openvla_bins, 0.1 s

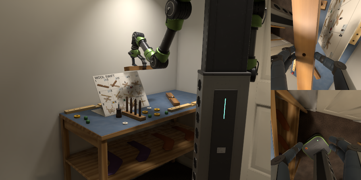R 752 53 1926, 0 98 20, 85 11 -52, 70, tips 0 -44 146, 12 43 147, -12 43 147. L 27 -176 1966, 26 96 -8, -74 25 62, 43, tips 0 2 141, 12 -58 147, -12 -58 147. Base. Camera 1351, 0 -98 -21

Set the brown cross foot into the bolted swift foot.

128 128 128 128 128 128 141 128 128 128 128 128 128 128 128 128 142 132 138 129 135 131 57 128 128 128 128 128 128 128 128 128 128 128 128
